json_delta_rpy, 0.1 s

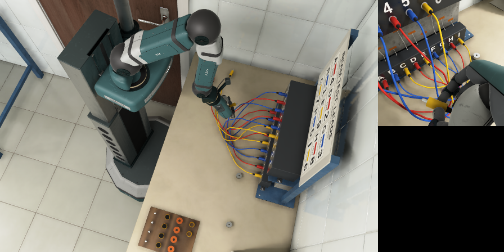R 418 169 1028, 11 67 -73, 67 -59 -45, 1, tips 17 35 106, 19 57 109, 7 45 63. Base. Camera 575 -499 2420, -18 33 -93, 88 47 -1

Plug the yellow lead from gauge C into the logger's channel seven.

{"arm": {"position": {"x": 19.1, "y": -15.7, "z": 7.5}, "rotation": {"roll": 0.8, "pitch": 2.3, "yaw": -5.3}, "grip": 0.00}}
